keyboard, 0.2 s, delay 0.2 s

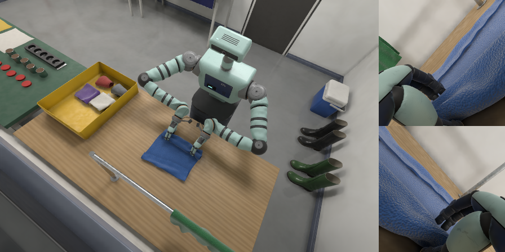R -27 1010 524, -18 94 -28, -51 -33 -80, 35, tips 13 14 105, 18 62 105, 3 61 105. L 128 1010 431, -18 94 -28, 51 33 79, 35, tips 13 -14 105, 18 -63 105, 3 -61 105. Base. Camera 1832, 8 85 52, 100 -10 0

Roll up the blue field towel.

R> s1 x13 thumb 0 1 0 L> k1 j1 x14 thumb 0 -3 0 index 0 2 0
